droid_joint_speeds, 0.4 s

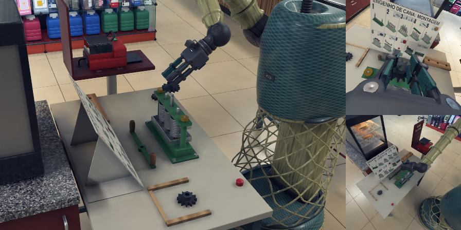R joints 143 20 52 124 71 66 115, 702 -8 284, 77 -13 -62, -17 -99 0, 27. Torso joints 543. Base. Camera 1485 1158 969, -48 -71 -51, -84 54 4

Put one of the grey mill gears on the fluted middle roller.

[-0.01, 0.03, -0.03, 0.10, -0.09, 0.01, 0.10, 0.86, 0.000, 0.000, 0.000, 0.000]
